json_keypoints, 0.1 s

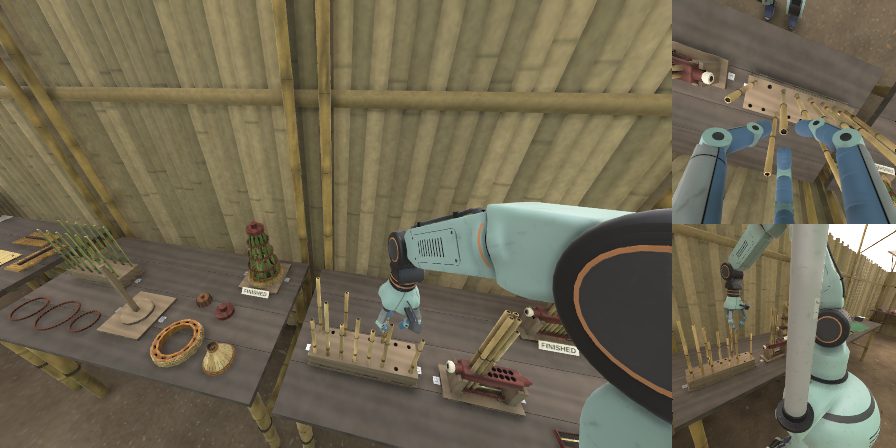R 428 146 311, 0 0 -100, 21 98 0, 32, tips 0 -24 146, 20 12 146, -21 12 147. Base. Head 11 34. Camera 57 227 854, 82 16 -56, 19 -98 0
{"arm": {"points": [428.2, 145.2, 431.5, 422.4, 120.4, 311.4, 433.5, 171.1, 311.6], "thumb": [0.0, -24.2, 146.3], "index": [20.4, 11.8, 146.4], "middle": [-20.9, 12.3, 146.5]}, "base": [0.0, 0.0, 0.000], "head": [0.190, 0.590]}

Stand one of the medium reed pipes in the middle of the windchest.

{"arm": {"points": [428.4, 144.1, 427.5, 423.2, 122.2, 307.4, 433.1, 167.3, 307.6], "thumb": [0.0, -20.2, 146.3], "index": [16.4, 9.8, 146.4], "middle": [-16.9, 9.3, 146.5]}}
